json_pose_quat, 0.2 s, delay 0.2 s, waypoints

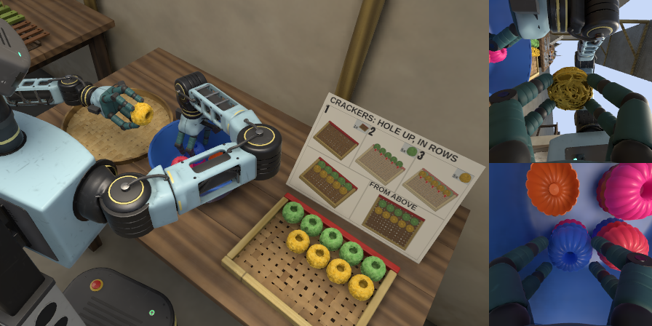R 463 -141 70, 0 1 -100, -100 6 0, 49, tips 19 -34 131, 19 32 131, -19 32 131, -19 -33 131. L 371 -30 231, -6 -99 9, 0 9 100, 38, tips 19 26 131, 19 -28 131, -19 -28 131, -19 27 131. Base. Camera -223 -549 908, 62 22 -75, 40 -91 6
{"right": {"position": [0.463, -0.141, 0.070], "rotation": [0.003, -0.686, 0.728, 0.003], "gripper": 0.049, "thumb": [0.019, -0.034, 0.131], "index": [0.019, 0.032, 0.131], "middle": [-0.019, 0.032, 0.131], "ring": [-0.019, -0.033, 0.131]}, "left": {"position": [0.371, -0.030, 0.231], "rotation": [0.737, 0.676, -0.020, -0.021], "gripper": 0.038, "thumb": [0.019, 0.026, 0.131], "index": [0.019, -0.028, 0.131], "middle": [-0.019, -0.028, 0.131], "ring": [-0.019, 0.027, 0.131]}, "base": [0.000, 0.000, 0.000]}

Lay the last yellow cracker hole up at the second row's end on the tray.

{"right": {"position": [0.446, -0.134, 0.137], "rotation": [0.154, -0.670, 0.712, 0.145], "gripper": 0.054, "thumb": [0.019, -0.035, 0.131], "index": [0.019, 0.034, 0.131], "middle": [-0.019, 0.034, 0.131], "ring": [-0.019, -0.034, 0.131]}, "left": {"gripper": 0.024, "thumb": [0.018, 0.021, 0.129], "index": [0.020, -0.021, 0.129], "middle": [-0.018, -0.019, 0.129], "ring": [-0.018, 0.020, 0.129]}, "base": [0.001, 0.000, -0.001]}
